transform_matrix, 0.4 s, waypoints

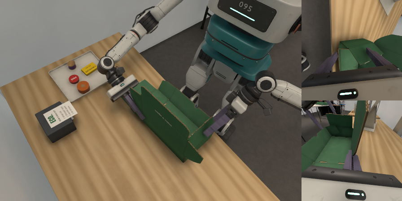R 562 -96 67, 9 90 -42, 99 -13 -7, 3. L 427 143 103, 53 -23 -82, 85 12 51, 118. Base. Camera 925 217 947, -42 -33 -85, -66 75 4
right matrix: 0.114 0.989 0.089 0.562 0.414 -0.129 0.901 -0.096 0.903 -0.066 -0.425 0.067; gripper: 0.003
left matrix: 0.021 0.849 0.528 0.427 0.966 0.120 -0.231 0.143 -0.259 0.514 -0.817 0.103; gripper: 0.118
base: 0.000 0.000 0.000

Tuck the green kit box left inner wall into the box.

right matrix: 0.073 0.991 0.115 0.559 0.421 -0.135 0.897 -0.095 0.904 -0.017 -0.427 0.065; gripper: 0.000
left matrix: 0.026 0.870 0.493 0.462 0.992 0.040 -0.122 0.127 -0.126 0.492 -0.861 0.102
